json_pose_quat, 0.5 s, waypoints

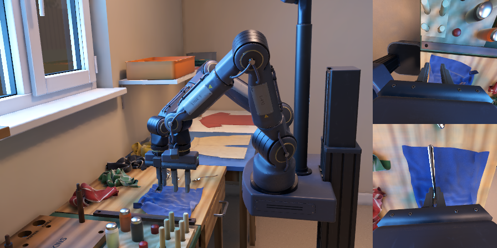R 475 112 820, 0 0 -100, -100 0 0, 6. L 348 291 882, 0 0 -100, 100 0 0, 28. Base. Camera 41 1355 1353, 25 -94 -23, -97 -25 -4
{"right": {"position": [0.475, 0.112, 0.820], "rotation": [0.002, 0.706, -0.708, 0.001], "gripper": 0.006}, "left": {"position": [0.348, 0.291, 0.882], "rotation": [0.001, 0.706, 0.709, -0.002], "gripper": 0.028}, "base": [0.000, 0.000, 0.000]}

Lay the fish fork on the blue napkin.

{"right": {"position": [0.459, 0.143, 0.778], "rotation": [0.001, 0.707, -0.708, 0.000], "gripper": 0.003}}
